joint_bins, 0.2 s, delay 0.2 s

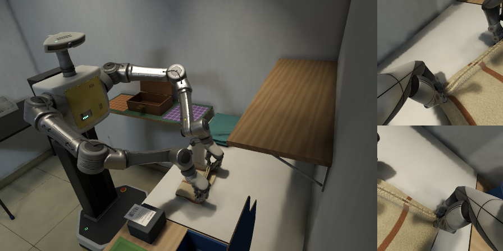R joints 72 27 -87 71 59 -58 69, 758 -61 43, -24 1 -97, 97 1 -24, 1, tips 17 41 135, 26 57 137, 6 58 136, -12 52 132. L joints 82 38 -109 83 64 -43 80, 737 143 41, -24 0 -97, -97 0 24, 0, tips 17 -39 135, 26 -54 136, 10 -57 137, -11 -51 131. Torso joints 726. Base. Camera 1159 -753 904, -44 74 -52, 88 46 -10

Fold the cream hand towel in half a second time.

128 126 128 123 130 129 124 0 128 128 128 128 128 128 128 128 128 128 128 128 127 126 128 124 131 128 124 0 128 128 128 128 128 128 128 128 128 128 128 128 128 128 128 128
